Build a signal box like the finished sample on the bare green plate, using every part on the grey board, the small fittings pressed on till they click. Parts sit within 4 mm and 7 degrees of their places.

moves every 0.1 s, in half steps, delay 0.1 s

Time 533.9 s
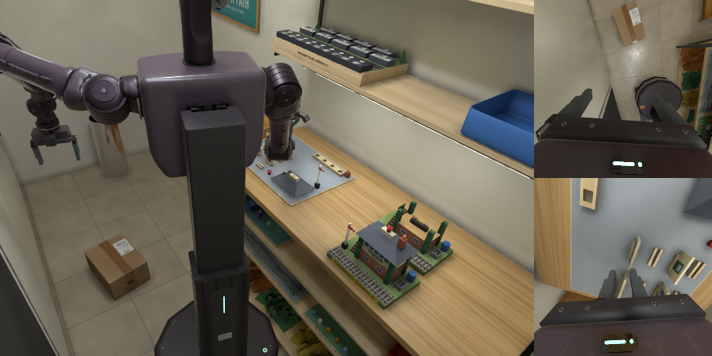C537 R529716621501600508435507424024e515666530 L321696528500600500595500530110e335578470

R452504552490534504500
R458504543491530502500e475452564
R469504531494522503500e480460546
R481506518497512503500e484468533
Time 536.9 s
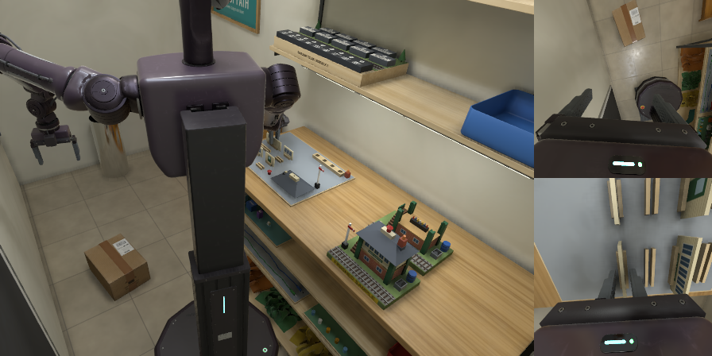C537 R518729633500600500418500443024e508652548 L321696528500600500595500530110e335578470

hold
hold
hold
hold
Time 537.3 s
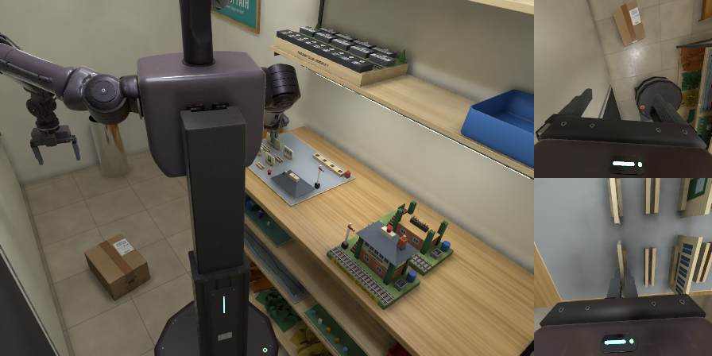C537 R518729633500600500418500443004e508652548 L321696528500600500595500530110e335578470

R504490496
R504474496
R516464494501494501500
R536464489503486500500
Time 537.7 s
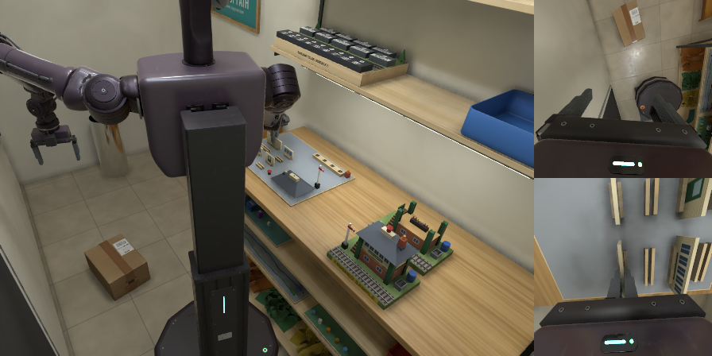C537 R520724633499600500419500442004e509654546 L321696528500600500595500530110e335578470

R560472480504478499500
R580480475504470499500
R593486469504466499500
R596488466506464497500
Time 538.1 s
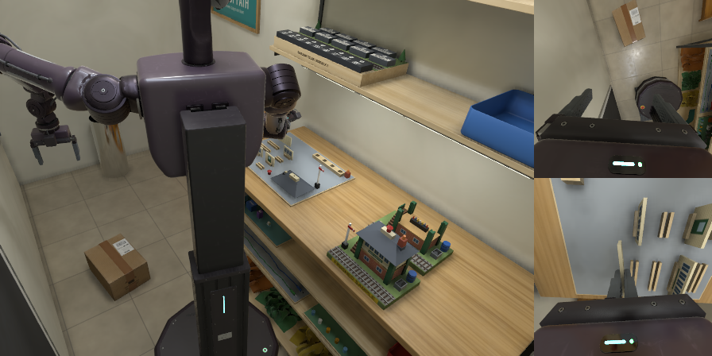C537 R533720629500600503431503428004e517660539 L321696528500600500595500530110e335578470

R595488462506464495500
R592488459505464493500
R593488456505464493500
R593488453505464493500
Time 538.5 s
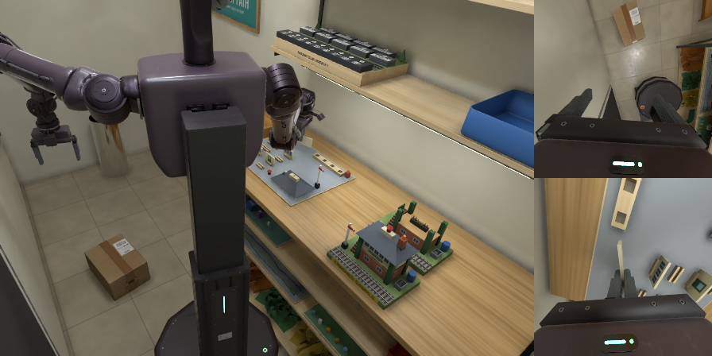C537 R554717620503600508454508412004e524665531 L322696528500600500595500530110e335578470

R590488450503464492500
R589488449502464490500
R589488446502464490500
R586486443502464490500
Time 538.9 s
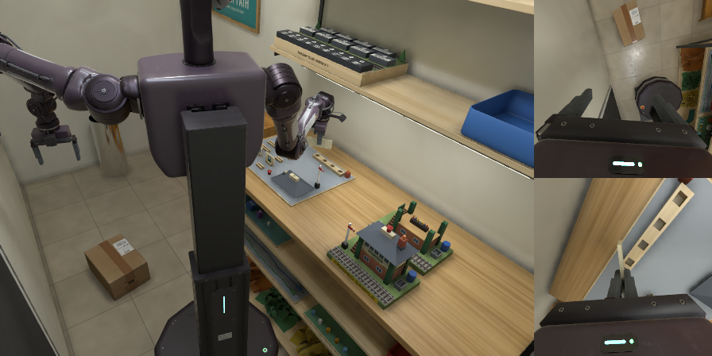C537 R574715609506599512481513403004e529668523 L322696528500600500595500530110e335578470

R583486440499464490500
R582488438498464489500
R581488437498464489500
R579488435496464490500
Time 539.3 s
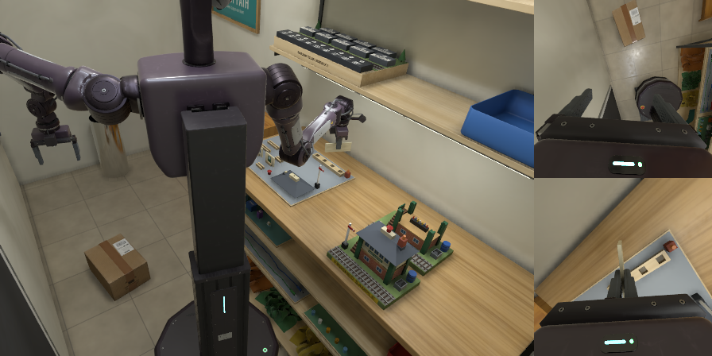C537 R595712595511598514514512402004e532670517 L322696528500600500595500530110e335578470

R575488434495466488500
R574486432495466488500
R572486431495466488500
R568488429493466490500
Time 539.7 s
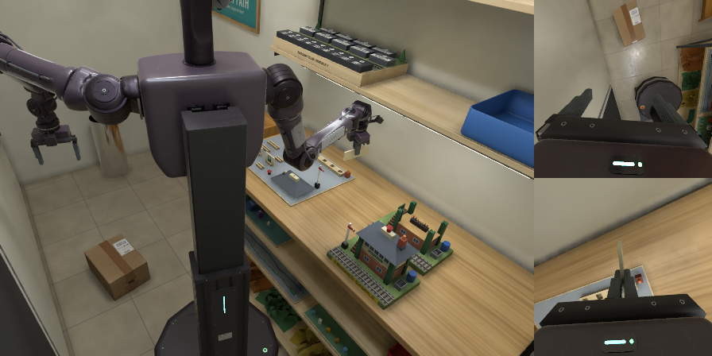C537 R611709580516598514540506409004e536670513 L322696528500600500595500530110e335578470

R565488429492466491500
R564488428491464490500
R563488426491464490500
R558488428490466493500
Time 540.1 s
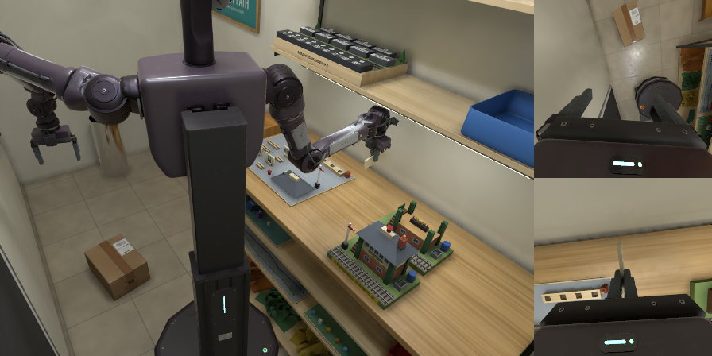C537 R626707564519597512564497423004e541669510 L322696528500600500595500530110e335578470

R554488426489466494500
R551488426488466492500
R549488426488466492500
R546488426489464494500
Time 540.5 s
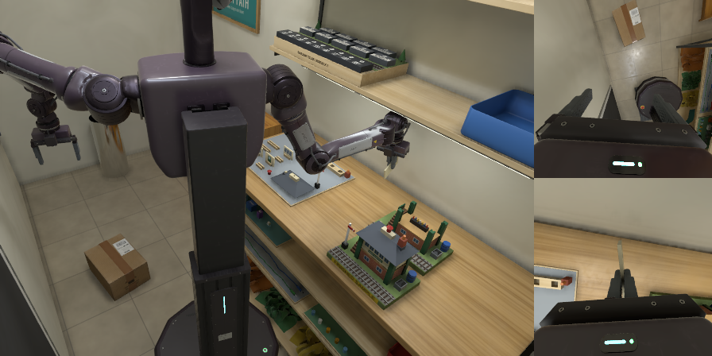C537 R637704548522597509582487444004e547667506 L322696528500600500595500530110e335578471

R541488427489464497500
R537488425487466498500e535482482
R534488425487466498500
R531490428487466501500
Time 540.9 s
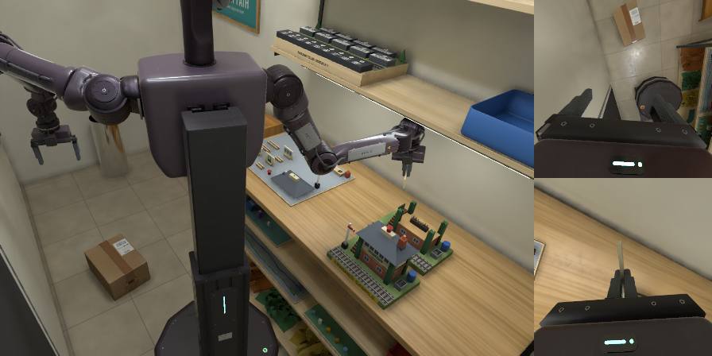C537 R645702534522597506592482466004e554664502 L322696528500600500595500530110e335578471

R526490430489466502500
R520488430490464504500
R516490431488464505500
R514490433488466505500
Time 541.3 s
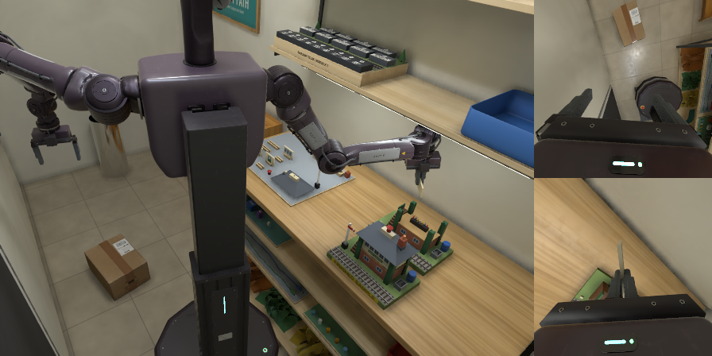C537 R651700519518598504598482494004e560659499 L322696528500600500595500530110e335578471

R510490434490466507500
R504490436493464507500
R500490438494464508500
R497490440494464511500
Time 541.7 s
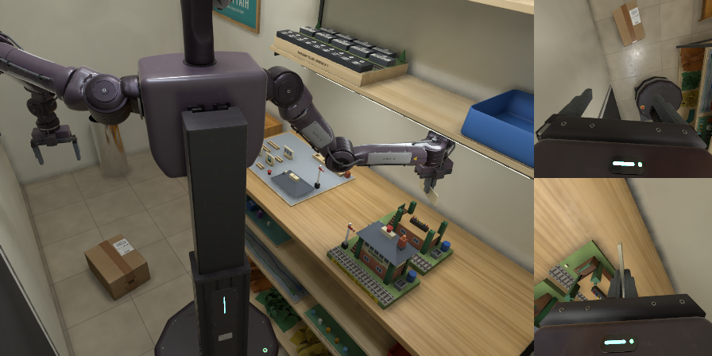C537 R653699505512599501597488522004e565655495 L322696528500600500595500530110e335578471

R491490443494466511500
R487492444495466510500
R485496451498468510500
R485500463500472508500e500498497
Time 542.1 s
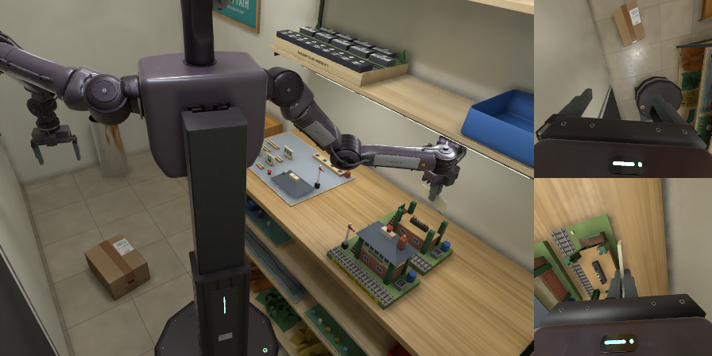C537 R650697492503600500586497550004e568652494 L322696528500600500595500530110e335578471

R488502473500480506500e494506500
R491502481498490504500e494506500
R493500490499496501500
R497500497500498500500
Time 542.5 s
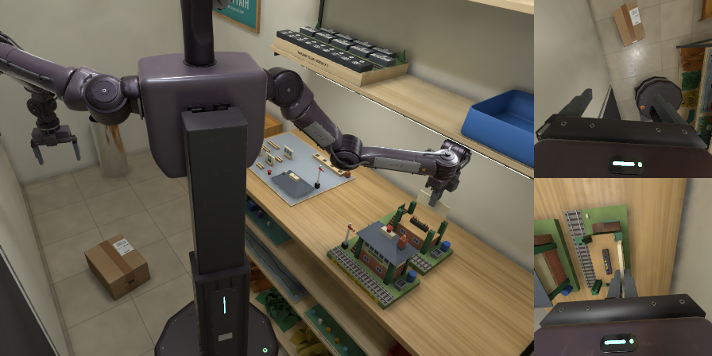C537 R648698488500600500581500558004e567653493 L322696528500600500595500530110e335578471

R500500497
R500498497
hold
R499500499
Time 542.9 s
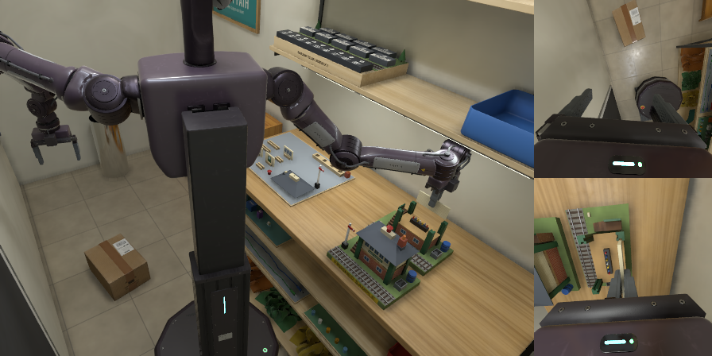C537 R648698488500600500581500559004e567653493 L322696528500600500595500530110e335578471

R499504499
R499506499
R499506499503500500500
hold
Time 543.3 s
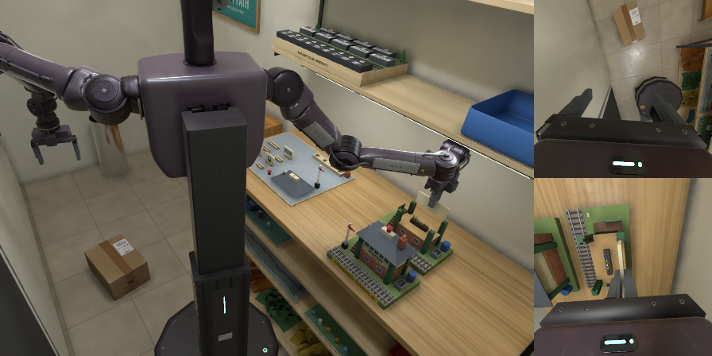C537 R648699488500600501581500559004e567653493 L322696528500600500595500530110e335578471

hold
hold
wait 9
R496500498
hold
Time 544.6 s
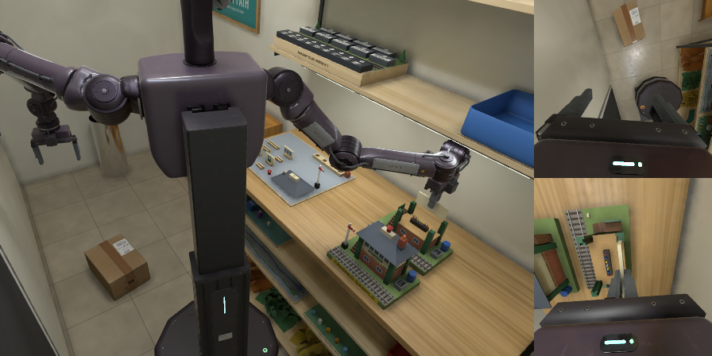C537 R648699488500600501581500559004e567653493 L322696528500600500595500530110e335578471

hold
hold
R500502497
R500504497
R499504499
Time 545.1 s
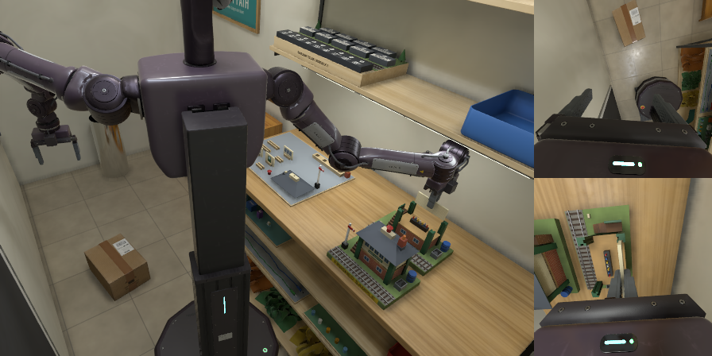C537 R648700488500600501581500559004e567654493 L322696528500600500595500530110e335578471

R499504499
R499504499
R500506497
R500508497
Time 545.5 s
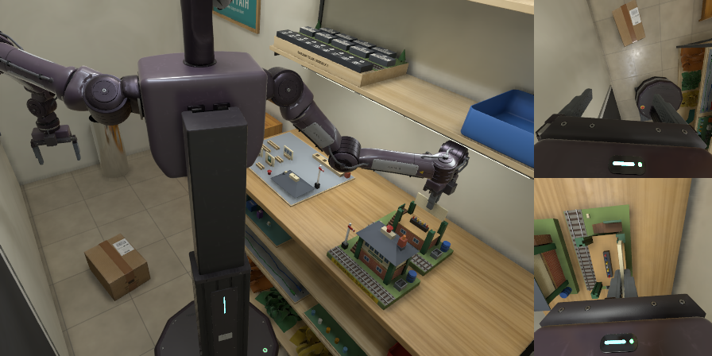C537 R648701488500600501581500559004e567654492 L322696528500600500595500530110e335578471

R500512497499500499500
R500512497
hold
hold
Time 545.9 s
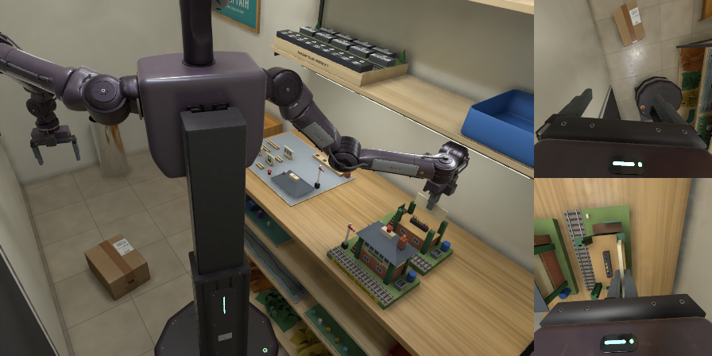C537 R648701488500600502581499559004e567654492 L321696528500600500595500530110e335578471

hold
R497500497
R497490497
R500484497
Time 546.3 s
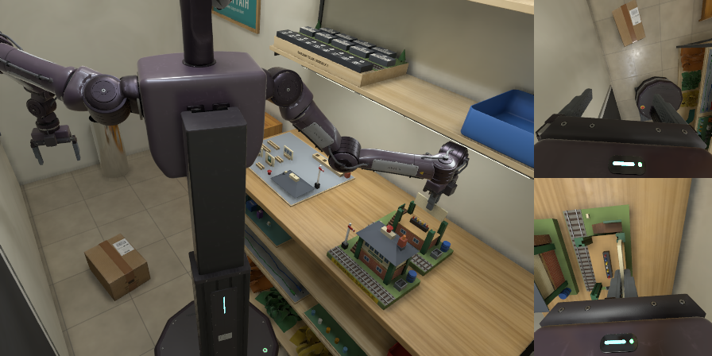C537 R647701488500600501581499559004e566654493 L322696528500600500595500530110e335578471

R500482497
R500484497
Re497502506
R499494499
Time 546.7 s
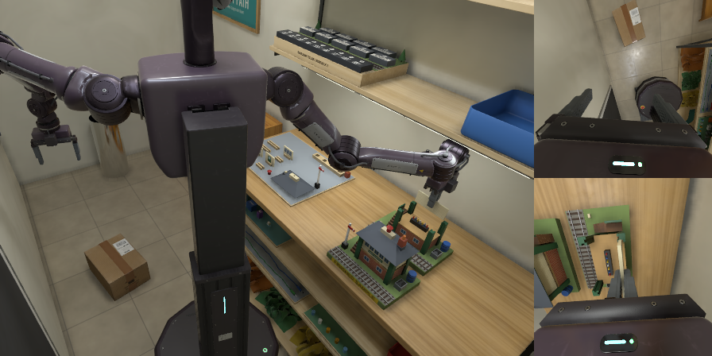C537 R648698488500600501581499559004e566654494 L322696528500600500595500530110e335578471

hold
hold
R500500497
hold
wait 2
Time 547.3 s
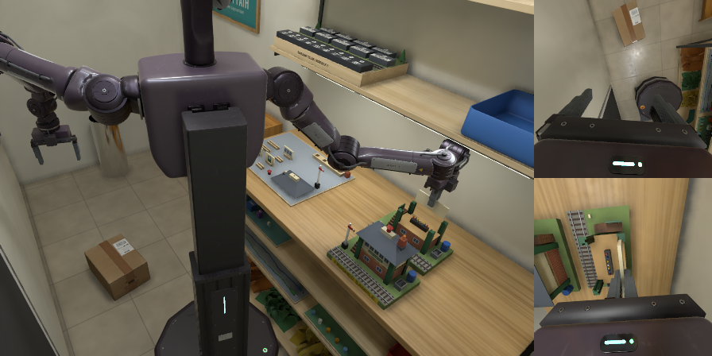C537 R648697488500600501581499559004e566654494 L322696528500600500595500530110e335578471

R500502497499500499500
R501506499496500498500
R500508497
R500508497499500499500
hold
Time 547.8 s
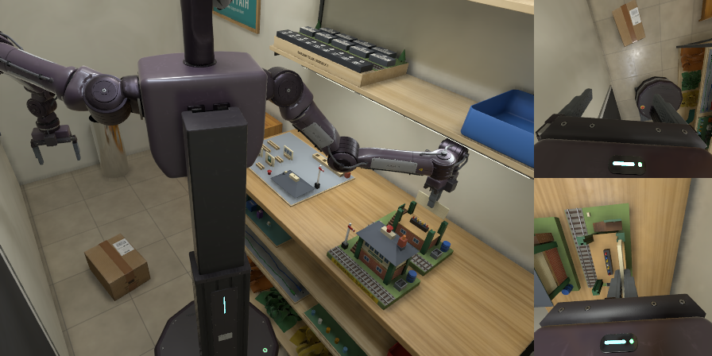C537 R648699488501600498581500559004e566655493 L322696528500600500595500530110e335578471

R500500497
hold
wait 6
R501500499499498499500
R501502499
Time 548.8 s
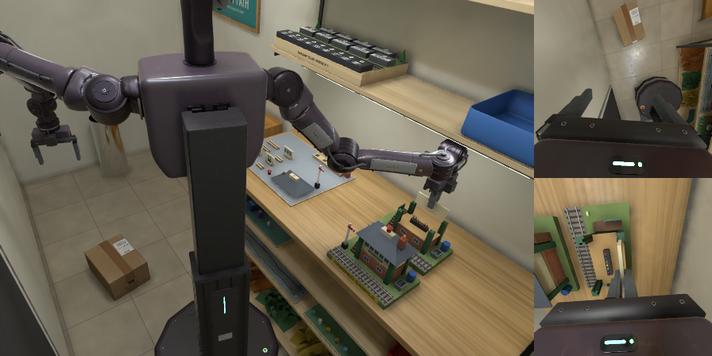C537 R648700488502600498580500559004e565655493 L322696528500600500595500530110e335578471

R500502497
hold
R500502497
R500504497
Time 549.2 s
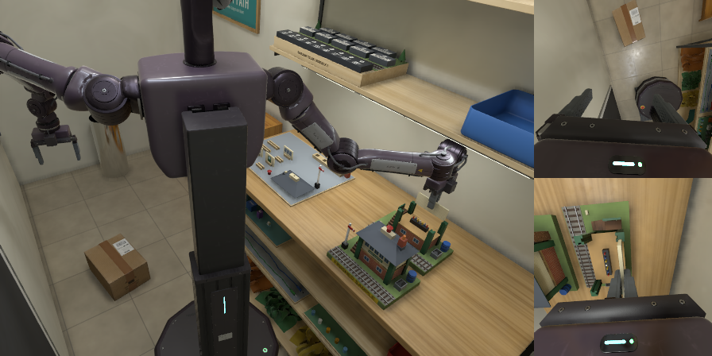C537 R648700488502600498580500560004e565655492 L322696528500600500595500530110e335578471

R499506499
R499506499
hold
hold
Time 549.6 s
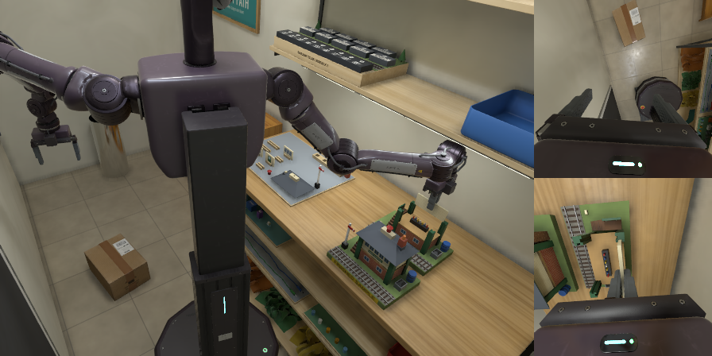C537 R648701488502600498580500560004e565655491 L322696528500600500595500530110e335578471

hold
R500500497
R500504497
R499508499
R499510499
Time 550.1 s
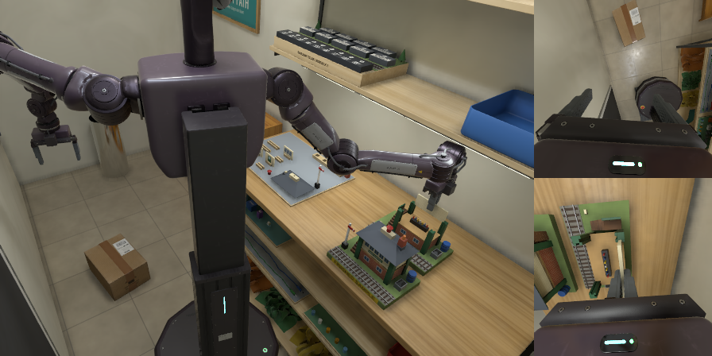C537 R648702488502600498580500560004e565655491 L322696528500600500595500530110e335578471

R500520497
R500530497
R500536497501500499500
R499534499
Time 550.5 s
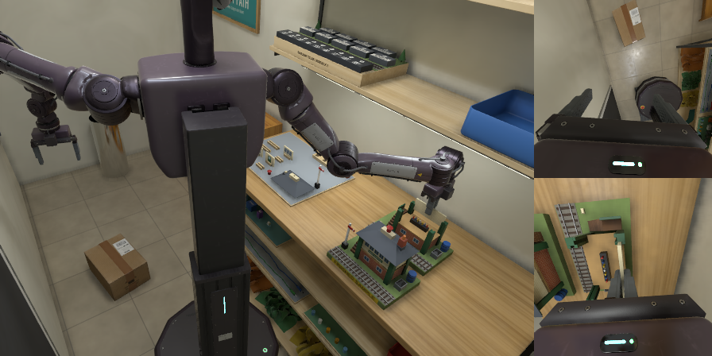C537 R648709488502600498580500560004e564656487 L322696528500600500595500530110e335578471

R499526499
R500514500
R500506497
hold
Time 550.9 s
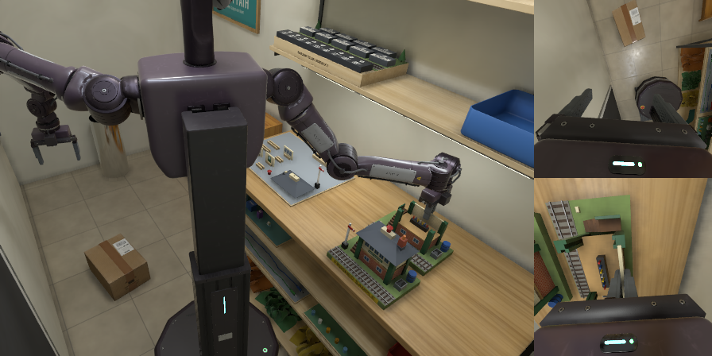C537 R648712488503600498580499560004e564656486 L322696528500600500595500530110e335578471

hold
hold
R499502499501500501516
hold
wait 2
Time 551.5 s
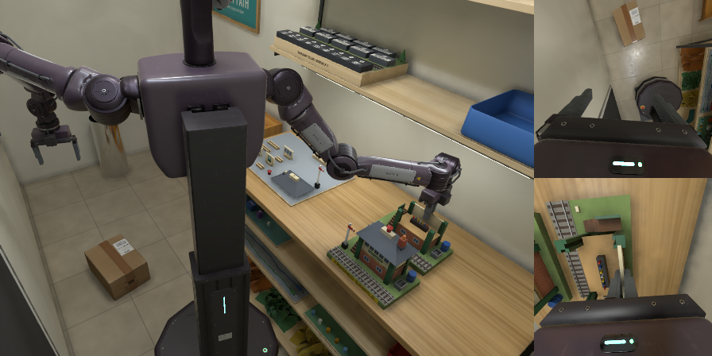C537 R648713488503600498580499560014e564656486 L322696528500600500595500530110e335578471

hold
R500498497500500500500
R500488497
R500472497
